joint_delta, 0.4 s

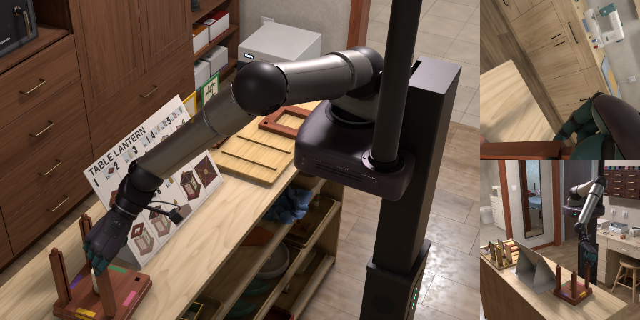R joints -76 73 -38 84 -54 -40 33, 432 513 1057, 39 9 -91, -17 98 2, 8, tips 15 30 124, 15 61 126, 6 45 63, -11 43 56, -22 42 51. Torso joints 981. Base. Camera -353 1294 2148, 39 -70 -60, -87 -49 0

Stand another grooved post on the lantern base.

R483514497526585485427492t501514496i502485495m500500500r500500500l500500500 B500500500
